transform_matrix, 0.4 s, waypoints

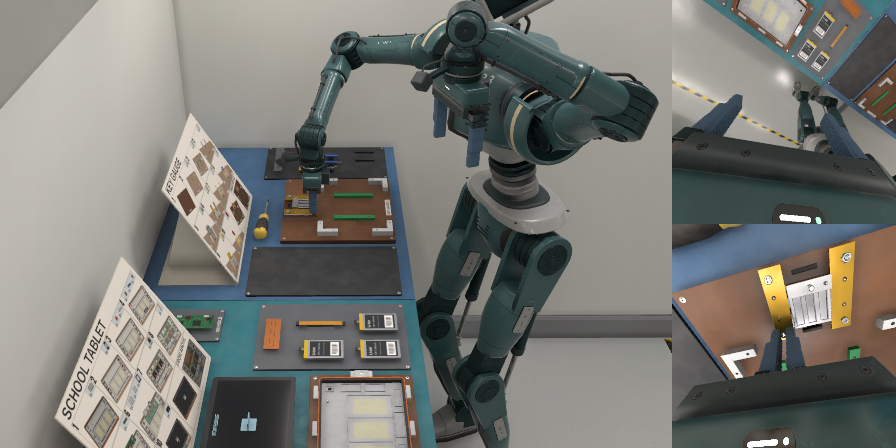R 400 -288 33, 0 0 -100, -36 -93 1, 8. L 359 378 521, 0 0 -100, 0 -100 0, 110. Base. Camera 960 1428 1109, -29 -80 -53, -94 34 0
right matrix: 0.933 -0.360 -0.004 0.400 -0.360 -0.933 -0.005 -0.288 -0.002 0.006 -1.000 0.033; gripper: 0.008
left matrix: 1.000 0.000 0.000 0.359 0.000 -1.000 0.000 0.378 0.000 0.000 -1.000 0.521; gripper: 0.110
base: 0.000 0.000 0.000

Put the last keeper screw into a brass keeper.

right matrix: 0.325 -0.946 -0.002 0.400 -0.946 -0.325 -0.003 -0.286 0.002 0.003 -1.000 0.033; gripper: 0.000
left matrix: 1.000 0.000 0.000 0.360 0.000 -1.000 0.000 0.379 0.000 0.000 -1.000 0.521
